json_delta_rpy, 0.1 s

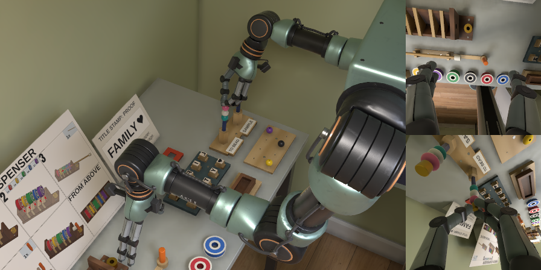R 512 -312 969, 25 34 -91, -80 60 1, 1, tips 0 -9 145, 12 9 146, -12 8 146. L 487 174 971, 0 0 -100, 0 -100 0, 126, tips 0 75 145, 12 -74 147, -12 -74 147. Base. Camera 15 868 2127, 30 -63 -71, -89 -45 2

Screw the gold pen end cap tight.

{"right": {"rotation": {"roll": 0.0, "pitch": 0.0, "yaw": -3.0}, "grip": 0.00}}
